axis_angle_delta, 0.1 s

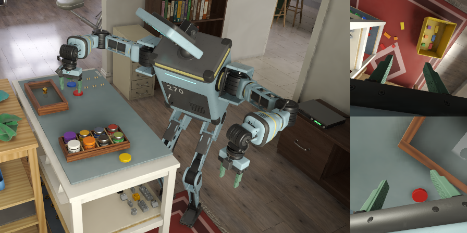R 358 -541 103, 0 0 -100, 31 -95 0, 85. L 549 435 117, 0 -1 -100, 32 95 -1, 62. Base. Camera 1647 701 1072, -76 -37 -53, -48 87 9

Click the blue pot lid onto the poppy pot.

right position: -3.9 -3.8 0.1; rotation: -0.23 0.95 -0.19 0.2
left position: 0.0 0.0 0.0
